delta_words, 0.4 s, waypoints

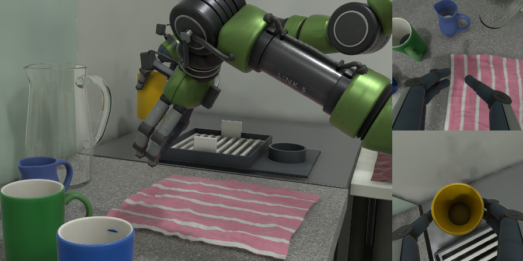R -103 162 1322, -50 77 41, 64 0 77, 67, tips 0 -42 145, 12 43 146, -12 43 146. L -56 196 779, -44 88 16, 38 2 93, 26, tips 0 22 146, 12 -21 146, -12 -21 146. Base. Camera 323, 1 21 98, 100 -3 0

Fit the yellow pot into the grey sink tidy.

R right 131 up 1 near 48 tipright 1 close 15t500518497i500485498m500485498 L right 0 open 1t500500500i500500500m500500500 B500500500
